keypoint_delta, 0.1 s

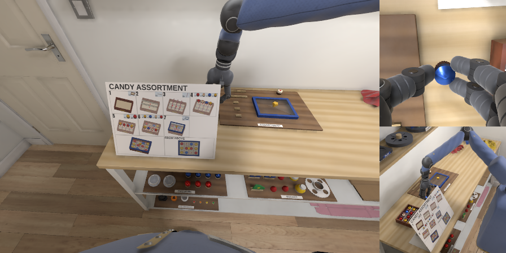R 120 461 582, -7 100 1, -98 -8 16, 17, tips 0 -21 177, 15 19 178, -15 20 178. Base. Camera 554, 0 74 67, 100 0 0

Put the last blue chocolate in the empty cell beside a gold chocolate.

R440500506485499504514501499t500509497i500494498m500493498 B500500500
